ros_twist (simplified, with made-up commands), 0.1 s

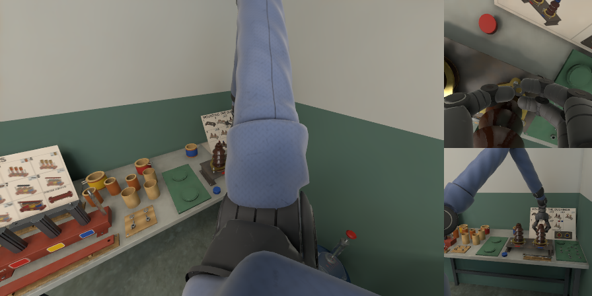R 332 -941 115, 0 0 -100, -27 -96 0, 6, tips 0 -17 159, 15 13 160, -15 11 160. Base. Head -68 32. Camera 87 -92 641, 32 -78 -53, -93 -38 0

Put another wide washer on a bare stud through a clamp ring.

twist: {linear: {x: -0.004, y: 0.006, z: -0.026}, angular: {x: 0.00, y: 0.00, z: 0.00}}
gripper: {position: 0.000}
thumb: {thumb_x: 0.000, thumb_y: 0.000, thumb_z: 0.000}
index: {index_x: 0.000, index_y: 0.000, index_z: 0.000}
middle: {middle_x: 0.000, middle_y: 0.000, middle_z: 0.000}
cmd_vel: {linear: {x: 0.000, y: 0.000}, angular: {z: 0.00}}
head: {pan: 0.00, tilt: 0.00}
